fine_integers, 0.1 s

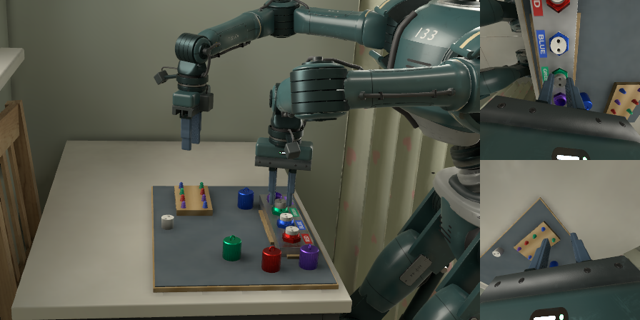R 518 -226 119, -1 0 -100, -43 -90 0, 40. L 346 -29 63, 0 0 -100, 97 -25 0, 23. Base. Camera 625 1305 622, -13 -93 -33, -99 12 5
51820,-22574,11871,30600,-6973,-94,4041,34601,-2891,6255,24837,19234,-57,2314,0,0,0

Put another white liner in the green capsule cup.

51834,-22564,11890,30601,-6971,-94,4041,34596,-2888,5798,24856,19205,-64,1512,4,0,0
